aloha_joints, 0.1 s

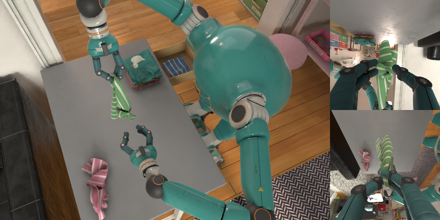R joints 155 56 -81 81 -48 87 61, 499 4 1061, -2 42 -91, -100 -6 -1, 0, tips 0 -3 145, 12 -1 146, -12 7 148. L joints 70 91 -37 115 159 -43 -166, 483 126 881, 7 -96 -28, 100 8 -2, 30, tips 0 24 146, 12 -23 147, -12 -22 146. Torso joints 275. Base. Camera 522 530 1740, -18 -46 -87, -94 34 2
[1.222, 1.588, -0.641, 2.003, 2.774, -0.758, -2.901, 0.24, 0.000, 0.024, 0.146, 0.012, -0.023, 0.147, -0.012, -0.022, 0.146, 2.710, 0.978, -1.422, 1.414, -0.829, 1.513, 1.068, 0.00, 0.000, -0.003, 0.145, 0.012, -0.001, 0.146, -0.012, 0.007, 0.148, 0.275, 0.000, 0.000, 0.000]

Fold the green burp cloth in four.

[1.043, 1.620, -0.482, 1.972, 2.831, -0.830, -2.980, 0.24, 0.000, 0.024, 0.146, 0.012, -0.024, 0.147, -0.012, -0.023, 0.146, 2.712, 0.977, -1.422, 1.412, -0.829, 1.516, 1.069, 0.00, 0.000, 0.021, 0.130, 0.012, -0.019, 0.136, -0.012, -0.017, 0.136, 0.274, 0.000, 0.000, 0.000]
